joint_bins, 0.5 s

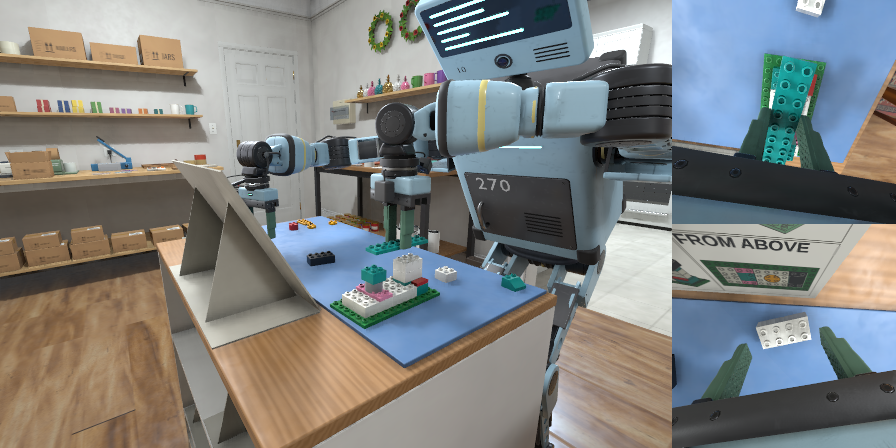R joints 113 47 -76 62 -99 94 2, 630 -425 62, 0 0 -100, 22 -98 0, 78. L joints 131 9 -95 78 -82 88 62, 551 1 118, 0 0 -100, 11 99 0, 31. Torso joints 318. Base. Camera 1013 414 304, -59 -77 -24, -79 61 -2

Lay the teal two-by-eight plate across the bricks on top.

128 128 128 128 128 128 128 180 123 126 125 111 124 126 131 0 128 128 128 128
